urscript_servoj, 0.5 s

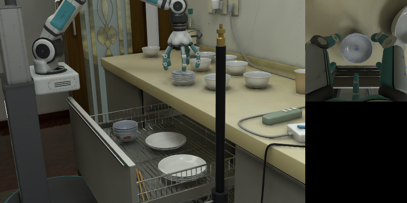R joints 35 30 81 0 68 109, 561 -344 351, 1 -1 -100, -80 -60 0, 124, tips 0 -70 146, 66 -22 147, 41 57 147, -41 56 146, -67 -21 147. Torso joints 564. Base. Camera -207 -1785 695, 38 88 -30, 91 -41 -5
servoj([0.6030, 0.5317, 1.4127, -0.0019, 1.1869, 1.9005])
rq_move(56)
set_thumb([0.000, -0.070, 0.146])
set_index([0.066, -0.022, 0.147])
set_middle([0.041, 0.057, 0.147])
set_ring([-0.041, 0.056, 0.146])
set_little([-0.067, -0.021, 0.147])
set_torso([0.564])
set_base([0.000, 0.000, 0.0000])

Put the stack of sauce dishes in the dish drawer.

servoj([0.5962, 0.5690, 1.3608, 0.0013, 1.2106, 1.8881])
rq_move(55)
set_index([0.066, -0.022, 0.146])
set_ring([-0.041, 0.057, 0.146])
